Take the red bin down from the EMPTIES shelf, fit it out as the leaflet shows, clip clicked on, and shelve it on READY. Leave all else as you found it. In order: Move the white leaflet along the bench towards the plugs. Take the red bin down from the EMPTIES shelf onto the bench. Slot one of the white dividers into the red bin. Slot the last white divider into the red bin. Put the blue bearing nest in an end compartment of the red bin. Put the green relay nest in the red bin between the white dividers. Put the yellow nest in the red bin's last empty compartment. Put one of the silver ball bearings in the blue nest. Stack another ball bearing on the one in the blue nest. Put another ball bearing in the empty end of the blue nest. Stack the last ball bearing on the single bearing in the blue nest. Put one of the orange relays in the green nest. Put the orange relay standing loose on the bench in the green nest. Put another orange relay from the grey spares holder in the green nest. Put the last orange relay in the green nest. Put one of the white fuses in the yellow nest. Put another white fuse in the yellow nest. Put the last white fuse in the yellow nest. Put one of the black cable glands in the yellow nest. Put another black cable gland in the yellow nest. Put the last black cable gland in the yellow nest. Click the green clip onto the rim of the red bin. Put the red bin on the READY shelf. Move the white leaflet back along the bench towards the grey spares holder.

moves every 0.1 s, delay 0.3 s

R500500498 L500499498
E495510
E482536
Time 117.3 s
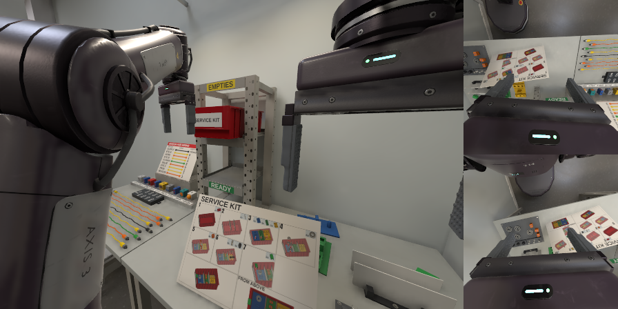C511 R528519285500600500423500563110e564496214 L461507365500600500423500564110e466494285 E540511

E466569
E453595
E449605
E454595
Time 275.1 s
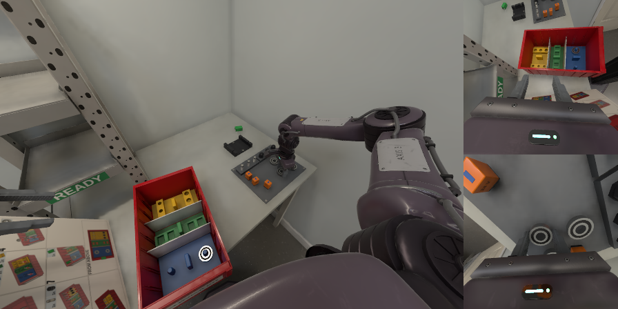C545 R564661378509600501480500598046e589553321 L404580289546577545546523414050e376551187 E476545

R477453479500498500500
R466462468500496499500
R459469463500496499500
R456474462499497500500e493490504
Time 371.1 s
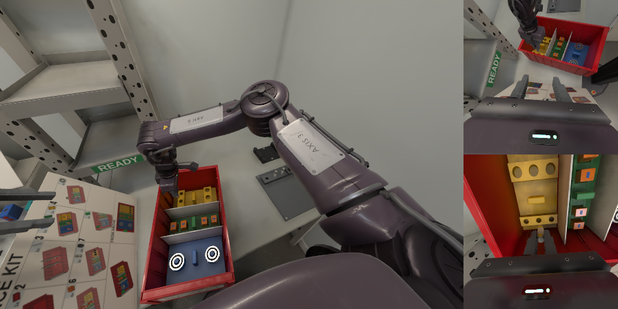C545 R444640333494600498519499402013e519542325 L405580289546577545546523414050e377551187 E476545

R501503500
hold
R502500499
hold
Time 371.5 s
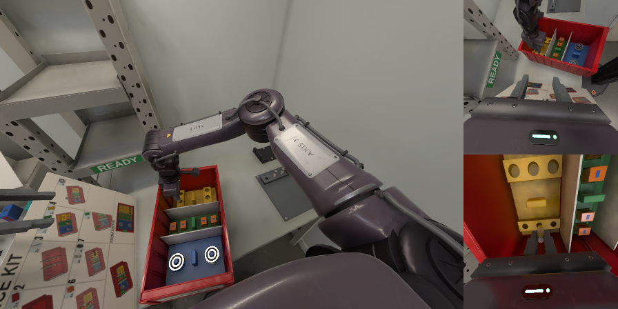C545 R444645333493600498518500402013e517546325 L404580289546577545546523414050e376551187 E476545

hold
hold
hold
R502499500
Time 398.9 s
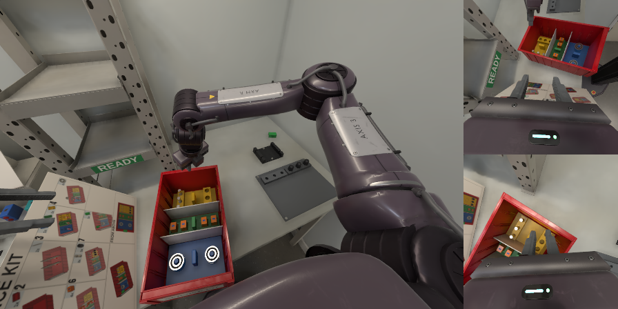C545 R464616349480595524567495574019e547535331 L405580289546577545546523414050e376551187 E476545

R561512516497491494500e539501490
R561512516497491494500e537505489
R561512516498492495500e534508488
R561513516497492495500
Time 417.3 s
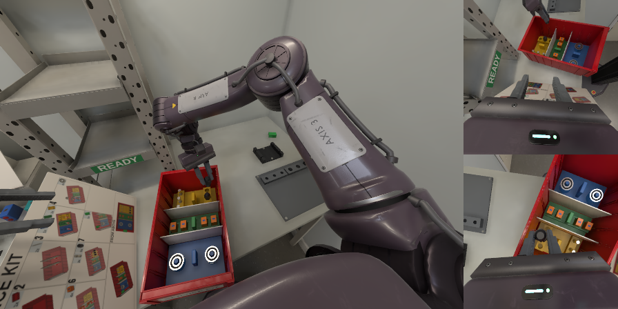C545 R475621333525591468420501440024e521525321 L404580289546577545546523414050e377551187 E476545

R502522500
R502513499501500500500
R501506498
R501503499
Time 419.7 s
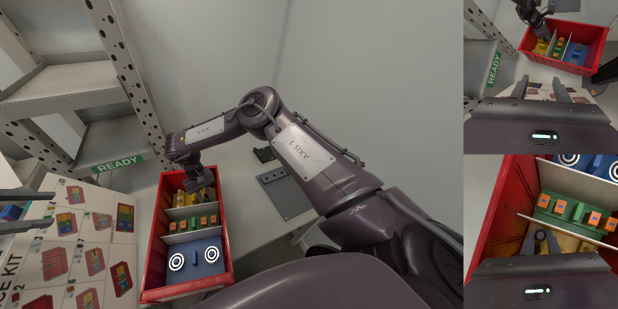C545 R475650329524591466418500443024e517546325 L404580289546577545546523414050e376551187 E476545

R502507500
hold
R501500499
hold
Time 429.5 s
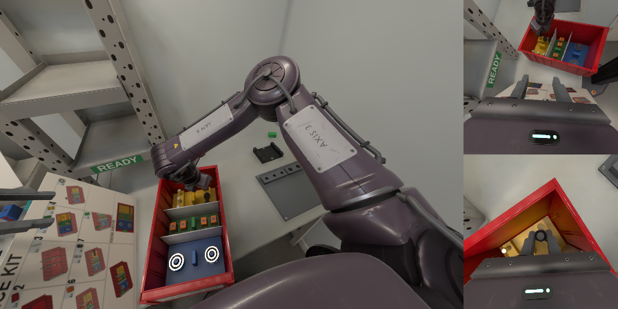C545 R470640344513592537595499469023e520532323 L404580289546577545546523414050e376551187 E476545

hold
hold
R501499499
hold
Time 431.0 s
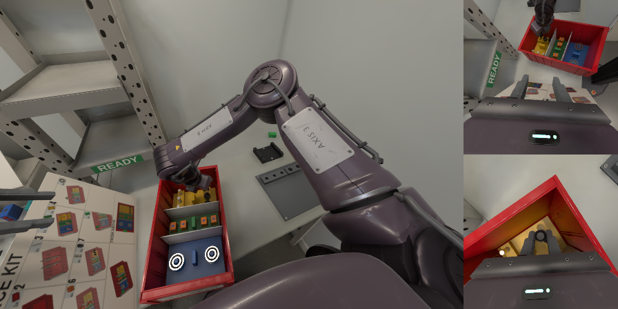C545 R470642345513592537595499469023e520533324 L404580289546577545546523414050e376551187 E476545

R503510505e501513504
R503510503e501515504
R502509501e501513503
R501508500
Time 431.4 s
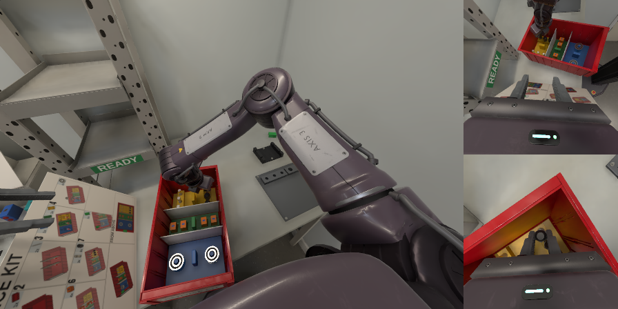C545 R471647347513592537595499469023e520537324 L404580289546577545546523414050e376551187 E476545

R501508500
R501508500
R501507499e501512502
Re502509502
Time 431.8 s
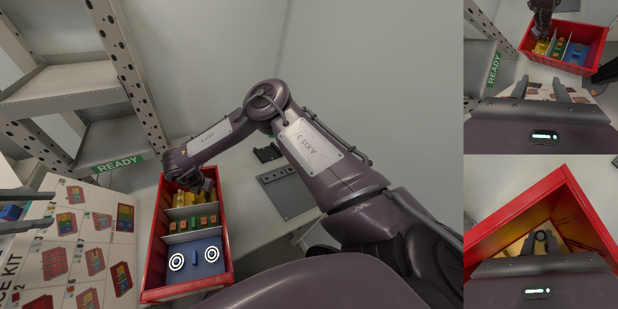C545 R471652348513592537595499469023e521542326 L404580289546577545546523414050e376551187 E476545

hold
R502500500
hold
R502500499500500500510
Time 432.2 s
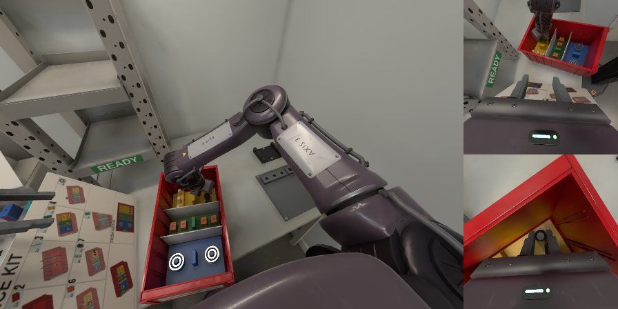C545 R471654348513592537595500469023e521545327 L404580289546577545546523414050e376552187 E476545

R502500499500500500506
hold
hold
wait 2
R501496500
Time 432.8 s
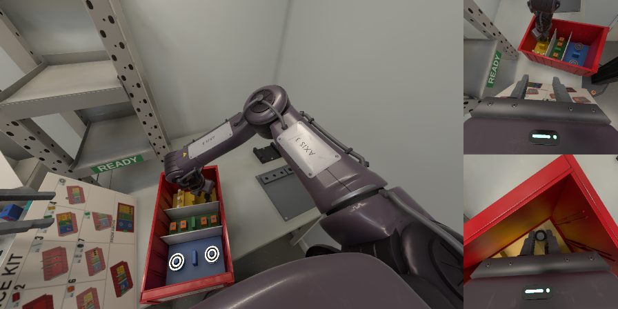C545 R471654348513592537595500469028e521545327 L404580289546577545546523414050e376551187 E476545

R501481500
R501465499
R501458499
R501457500
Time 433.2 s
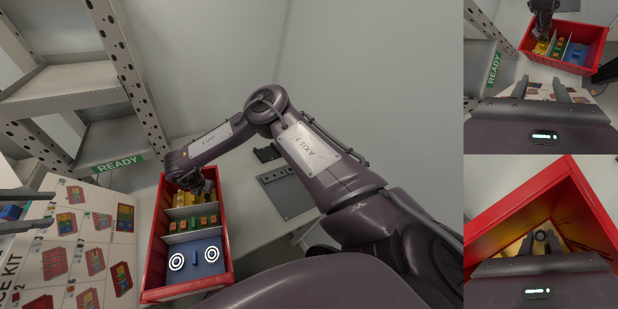C545 R472653348513592537595499469029e521545327 L404580289546577545546523414050e376551187 E476545

R501457500e506472494
R502458500e502466489
R501462499e501468488
R501468499e500472487
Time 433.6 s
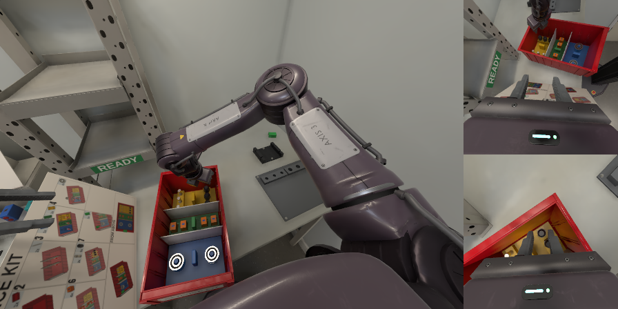C545 R471635348512592537595500469029e525535326 L404580289546577545546523414050e376551187 E476545

R502477500e499481490
R502487500e500491495
R501494500
hold
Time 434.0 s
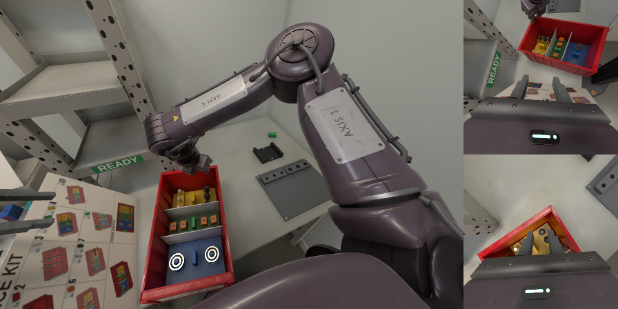C545 R471619348512592538595500469029e527521321 L404580289546577545546523414050e376551187 E476545

hold
hold
B500499501
B499492508
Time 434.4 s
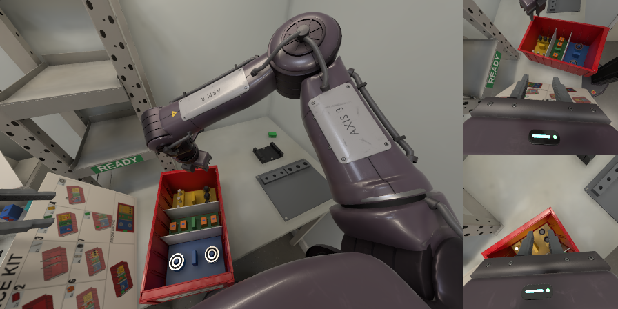C545 R471617348513592537595499469029e528518320 L404580289546577545546523414050e376551187 E476545

B497478522
B495462536
B494451546
B493447550
B494448549
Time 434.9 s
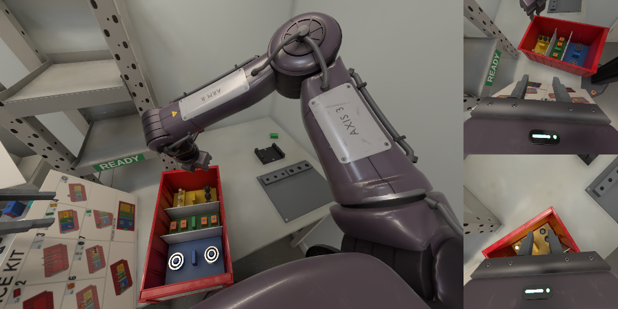C545 R472617348513592537595499469029e530518320 L405581289546576545546522414050e379551187 E476545

B495455543
B496466534
R496500499 B497481519
hold
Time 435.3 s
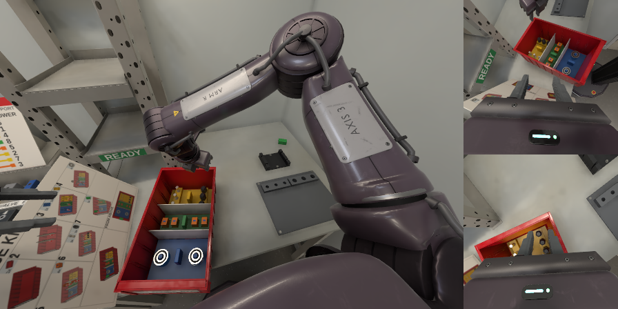C545 R471617349512592537595500469029e526518320 L405580289545577545546523414050e375551188 E476545

hold
hold
hold
hold
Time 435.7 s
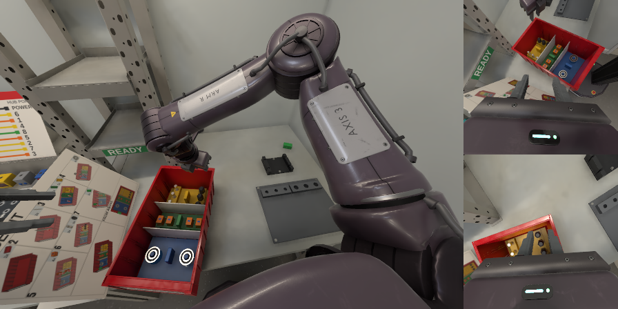C545 R470617348512592537595500469029e526518319 L404580289546577545546523414050e375551186 E476545

hold
hold
hold
hold
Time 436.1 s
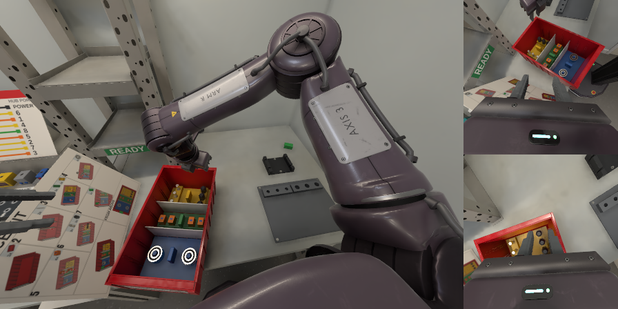C545 R471617348513592537595499469029e528518320 L405580289546576545546523414050e377551187 E476545

hold
R524505513502499500500
R546511528504499499537
R555514533504499499500
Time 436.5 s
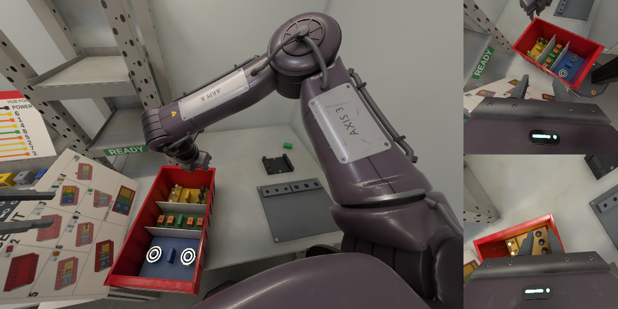C545 R471617348513592537595499469029e527518320 L404580289546577545546523414050e376551187 E476545

R554513532504498499500
R551512530504498500500e545517511
R550512529504499500500e549523510
R551514529503499499500e549528507
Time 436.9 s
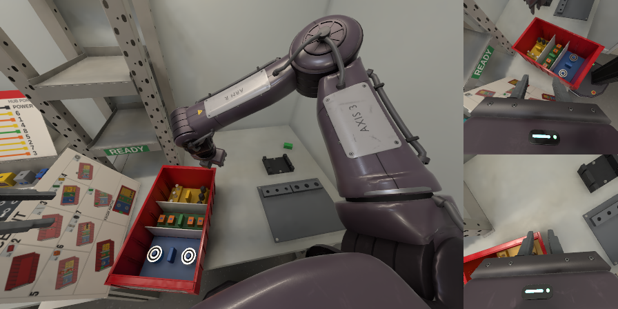C545 R487621358513590541595499470029e540519324 L405580289546577545546523414050e376551187 E476545

R551514531503499499500e551533503
R552513531504499499500e551534497
R552513531504499499500e548535492
R551513531504499499500e542529488
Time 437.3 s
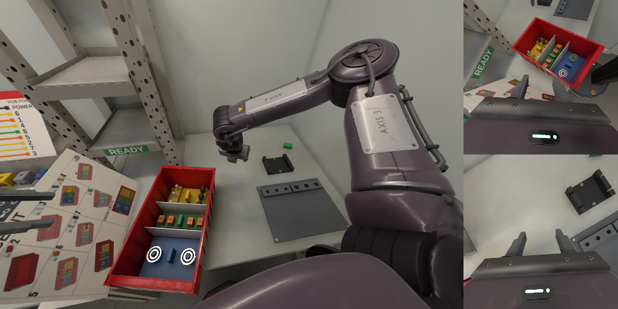C545 R508627372513588546596500472067e561528327 L404580289546576545546523414050e376552187 E476545

R552513530504499499500e536523486
R551512530503499499500e529517486
R550512530503499500500e526517485
R550513530504499500500
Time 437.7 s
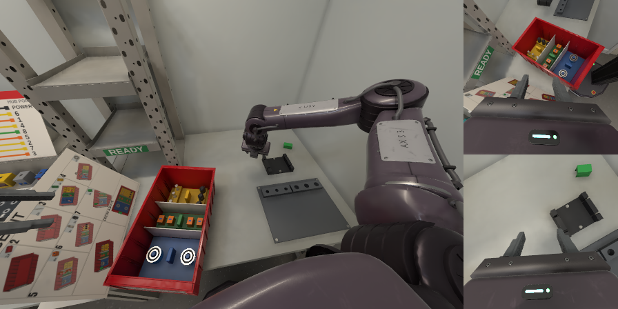C545 R531633386514585551597500474066e583542324 L404580289546577545546523414050e376551186 E476545

R550513530504499499500
R549512530504498499500
R548512529504498499500e508512496
R543510526504499500500
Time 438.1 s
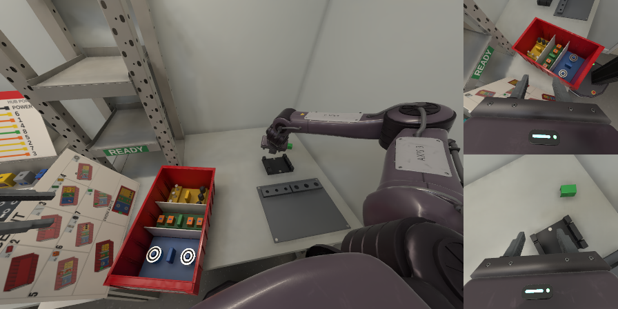C545 R554640400514582555597500475066e595550317 L404580289546577545546523414050e376551187 E476545

R535508522504499500500
R523505515
R513503509502499500500
R506500505
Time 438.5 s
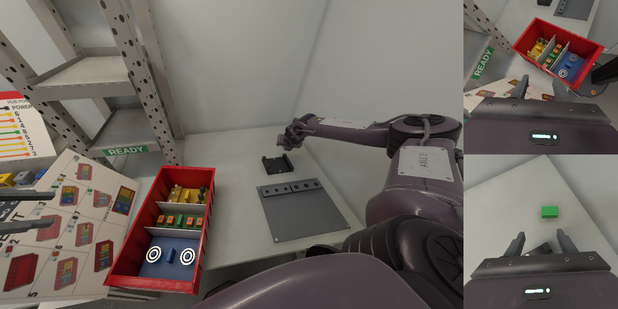C545 R575645413515579560597500476066e599554314 L404580289546577545546523414050e376551187 E476545

R502499501
hold
R500499499
hold
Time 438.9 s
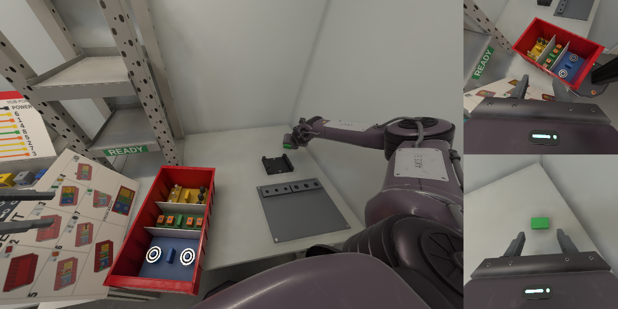C545 R583647419514577562597500478066e598556314 L404580289546577545546523414050e376551187 E476545

hold
hold
hold
R499499498
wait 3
R501508509501503499500
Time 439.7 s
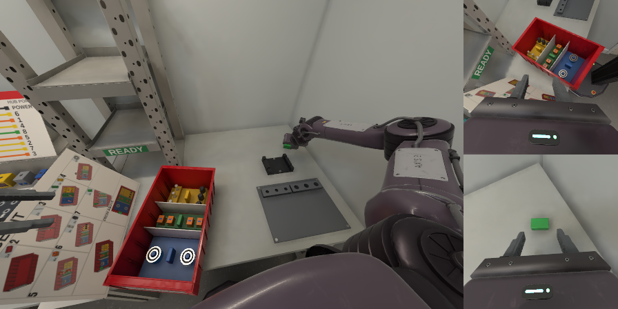C545 R583647419514577562597500478066e598556314 L404580289546577545546523414050e376551187 E476545

R502517518501506499500
R501519519
R502516515500502500500
R503513510
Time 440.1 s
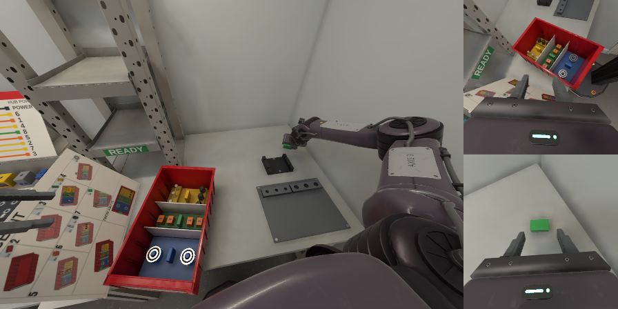C545 R583650422517576562597500475066e596557316 L404580289546577545546523414050e375552187 E476545

R503510508501500500460
R503506505501500500460
R502504502500500500460
R500501501
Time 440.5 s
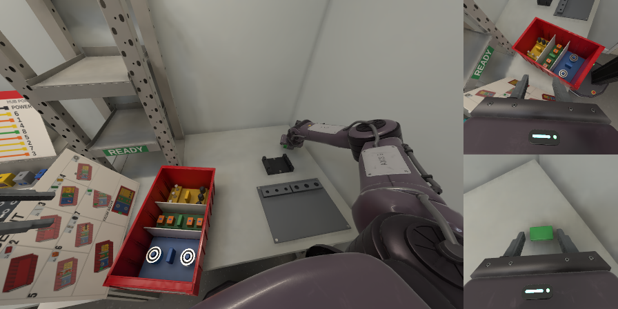C545 R584657428519577562596500472066e586562322 L404580289546577545546523414050e376551186 E476545

R500499499500500500460
R500499499500500499490
R500499499500500499490
R500499498500500500490
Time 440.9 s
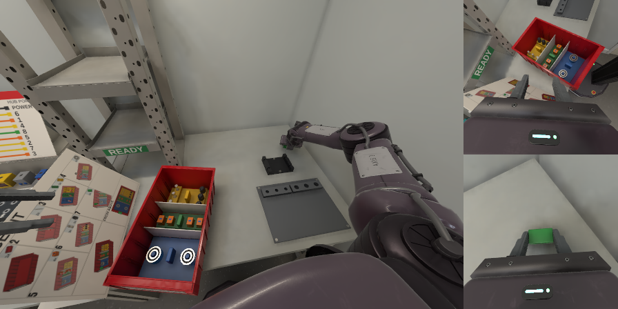C545 R585659430518577562596500472049e583565324 L404580289546577545546523414050e376551186 E476545

hold
hold
hold
hold
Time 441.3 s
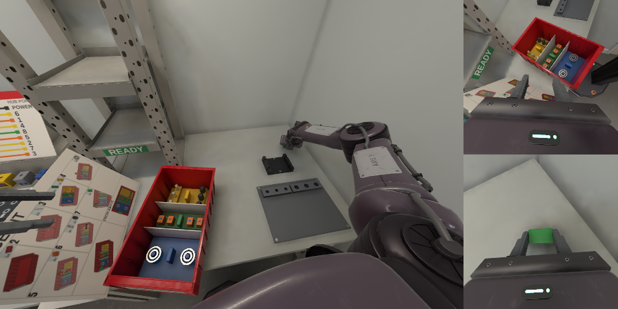C545 R585659430519576562596499472049e583565324 L404580289546577545546523414050e376551187 E476545

hold
R496481491
R489465483
R480465475
R472474470e516483490
R466481468
R464486469
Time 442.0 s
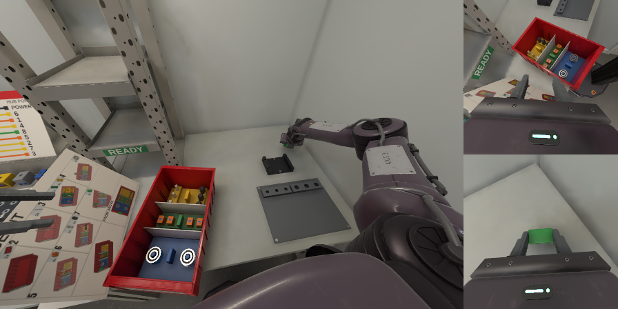C545 R583652426519576562596499472049e589559320 L404580289546577545546523414050e376551186 E476545

R463490469
R462492469
R462495469
R461497469e488498509
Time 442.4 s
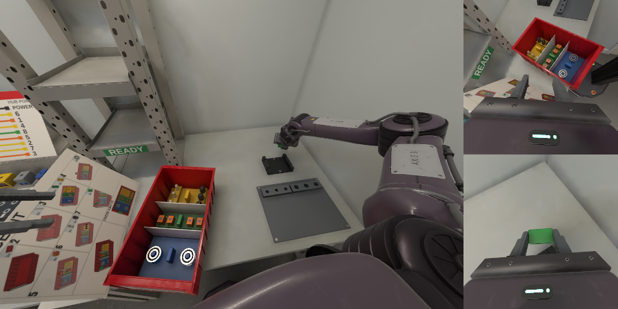C545 R569643413519576562596499472049e596554316 L404580289546577545546523414050e376551187 E476545

R462501469e484498513
R462504470e480501514
R463510470500500500500e477505515
R464516472e473508517
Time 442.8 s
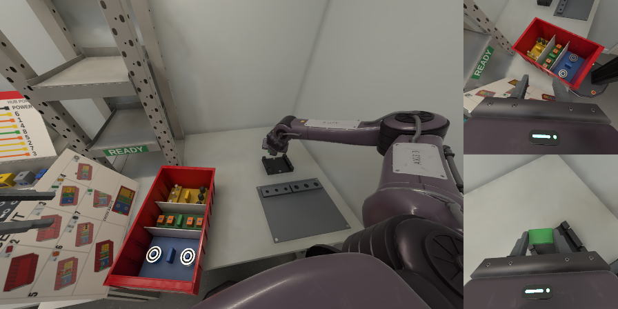C545 R552641400519576562596499472049e595553317 L404580289546577545546523414050e376551187 E476545

R471526477e472512515
R478532483e474516512
R488529489e481513508
R496521495
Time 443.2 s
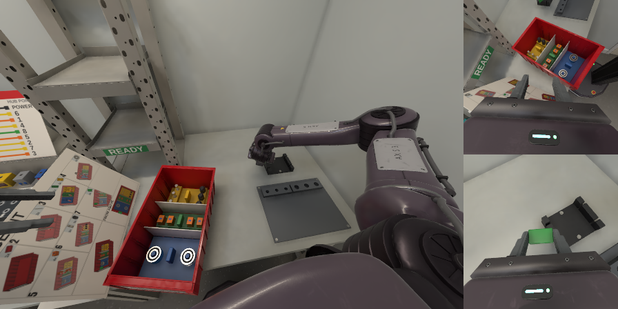C545 R535645387519576562596499472049e585555324 L404580289546577545546523414050e376551187 E476545

R500511498
R501505499
hold
hold
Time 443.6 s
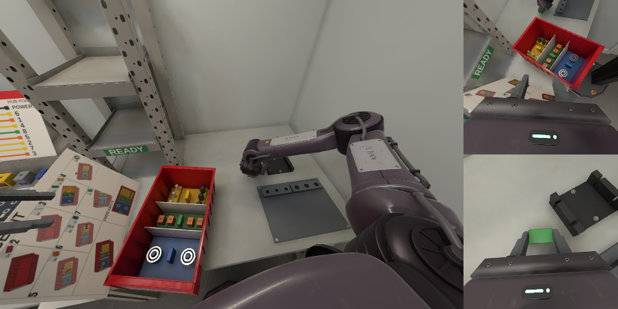C545 R529658382519576562596499471049e578560327 L404580289546577545546523414050e376551187 E476545

hold
hold
R501501499500500500517
hold
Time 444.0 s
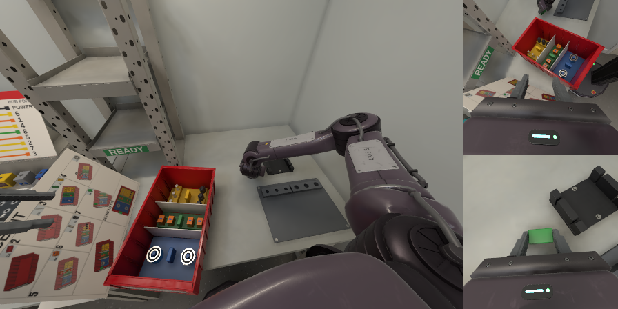C545 R529659382519576562596500471049e577561327 L404580289546577545546523414050e376552187 E476545

hold
hold
hold
hold
R500494496
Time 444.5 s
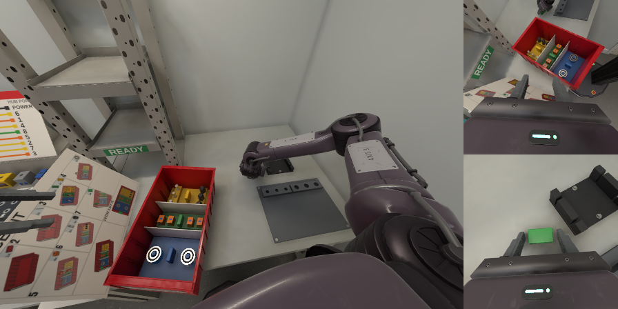C545 R529660382519576562596500471066e577561327 L404580289546577545546523414050e376551187 E476545

R498487490
R497484488
R498488490
R499494495
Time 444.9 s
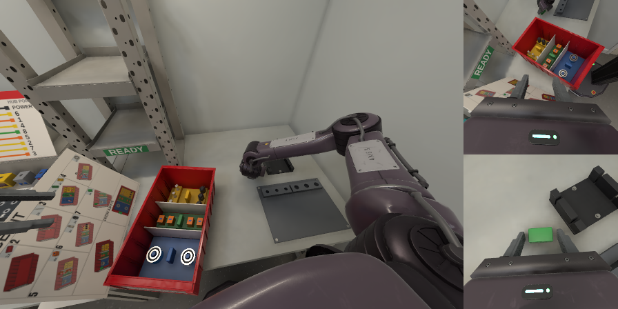C545 R528658381519576562596500472066e577561327 L404580289546577545546523414050e376551187 E476545

R500498498
hold
hold
hold
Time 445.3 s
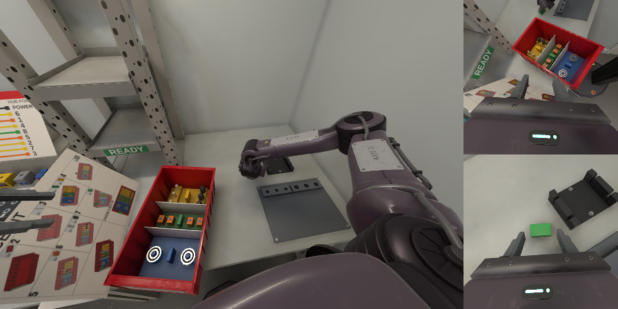C545 R527654378519576562596500471066e578560327 L404580289546577545546523414050e376552187 E476545

hold
hold
R502500500
hold
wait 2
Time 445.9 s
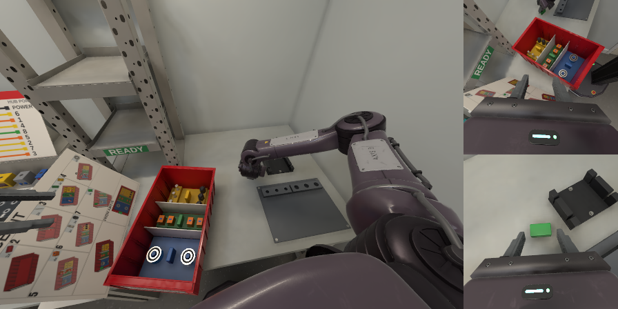C545 R527654377519576562596499472066e578560327 L404580289546577545546523414050e376551187 E476545

R501498499 L501498499
R501493499e498493501 L501493499e499494503
R500486499e497486501 L501486499e499486503
R500480499e497481501 L502480499e499480503
R501476499e499479501 L502476499e499478504
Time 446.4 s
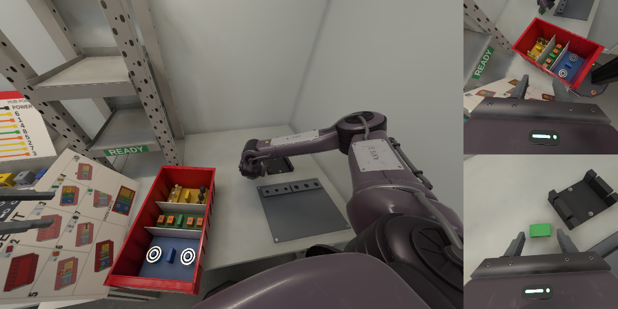C545 R528654378519576562596499471066e579560327 L404580289546577545546523414050e376552187 E476545

R501474499e500478500 L501473499e498478505
R501475499e499478500 L501474499e499478504
R501478499e498479501 L501478499e499478503
R501480499e498480501 L501480499e499479502
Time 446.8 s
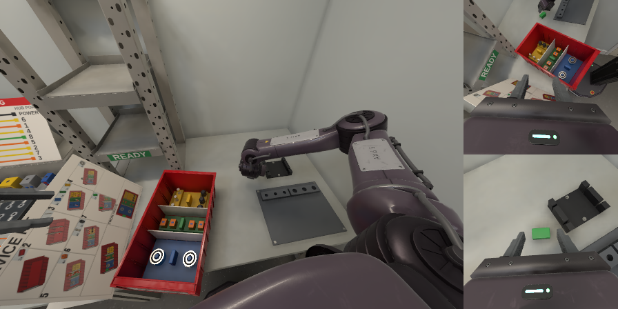C545 R528653378519576562596499472066e579560327 L404579289546577545546523414050e376553187 E476545

R501478500e498480501 L501479499e499479503
R501479500e498480501 L501479499e499480503
R501480499e498481501 L501480499e499481503
R501482499e498483501 L501482499e499481502
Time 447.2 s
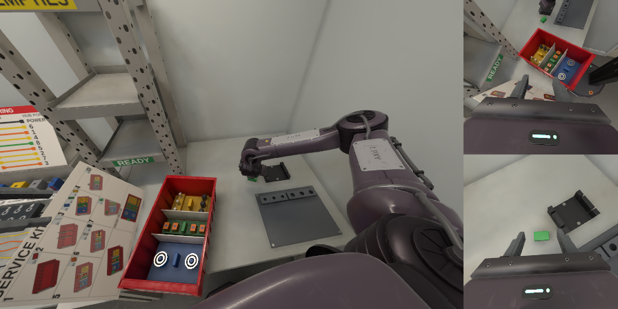C545 R528653377519576562596499472066e579560327 L404579289546577545546523414050e376552187 E476545

R501481499e498483501 L501481499e499481503
R501482499e498484501 L501482499e499482503
R501484499e498485501 L501484499e499484503
R501487499e498486501 L501487499e499485502
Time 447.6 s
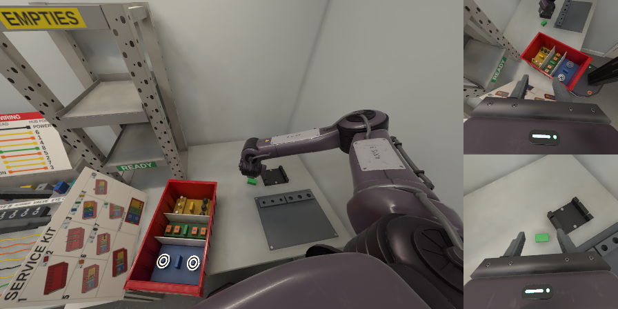C545 R528652377519576562596499471066e579559327 L404578289546577545546523414050e376552187 E476545

R501491499e496488501 L501491499e500486500
R501497500e497496500
Re499500501
L502500499
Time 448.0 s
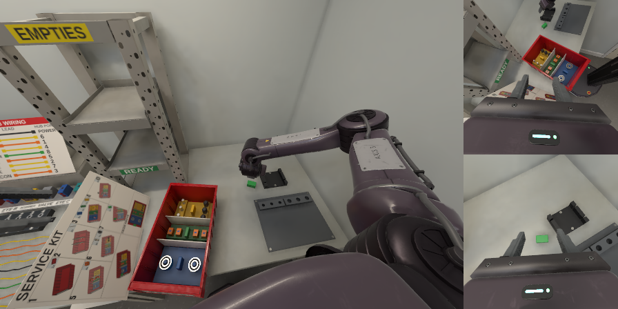C545 R528653377519576562596499471066e579559327 L404579289546577545546523414050e376552187 E476545

hold
hold
R501506499497512510480
R501514500493523520500
R502519501491528522500
